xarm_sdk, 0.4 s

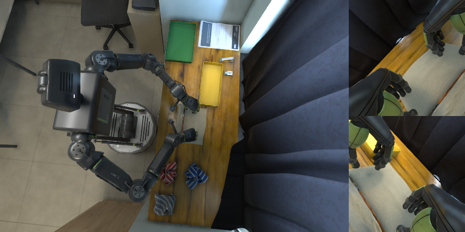R 542 -72 804, -1 6 -100, 93 36 1, 33, tips 15 23 124, 21 71 125, 4 71 125, -13 72 122, -28 74 110. L 547 80 808, 0 -5 -100, -94 35 -2, 34, tips 15 -22 124, 21 -71 125, 4 -71 125, -13 -72 122, -27 -74 109. Base. Camera 467 -190 1922, -2 20 -98, 100 8 0
right.set_servo_cartesian([542.3, -72.1, 803.9, 179.4, -3.4, 111.2])
right.set_gripper_position(293)
right.move_thumb(14.6, 22.9, 124.1)
right.move_index(20.8, 70.9, 125.2)
right.move_middle(3.6, 71.1, 125.0)
right.move_ring(-12.8, 71.6, 121.7)
right.move_little(-27.6, 73.5, 109.6)
left.set_servo_cartesian([546.7, 80.1, 807.7, -178.9, -2.5, -110.6])
left.set_gripper_position(297)
left.move_thumb(14.7, -22.5, 124.2)
left.move_index(21.3, -70.9, 125.2)
left.move_middle(4.0, -71.1, 125.0)
left.move_ring(-12.5, -71.6, 121.6)
left.move_little(-27.3, -73.9, 109.4)
base.move(0.0, 0.0, 0.0)

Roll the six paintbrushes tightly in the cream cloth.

right.set_servo_cartesian([560.7, -72.9, 810.5, 179.3, -3.3, 111.2])
right.set_gripper_position(354)
right.move_thumb(14.6, 18.9, 124.1)
right.move_index(20.8, 73.9, 125.1)
right.move_middle(3.7, 73.2, 125.0)
right.move_ring(-12.8, 73.8, 121.7)
right.move_little(-27.6, 75.8, 109.5)
left.set_servo_cartesian([565.5, 77.8, 814.9, -178.8, -2.4, -110.5])
left.set_gripper_position(350)
left.move_thumb(14.7, -19.4, 124.2)
left.move_index(21.3, -73.2, 125.2)
left.move_middle(4.1, -73.2, 124.9)
left.move_ring(-12.5, -73.8, 121.6)
left.move_little(-27.3, -76.9, 109.4)
base.move(0.2, 0.0, 0.0)
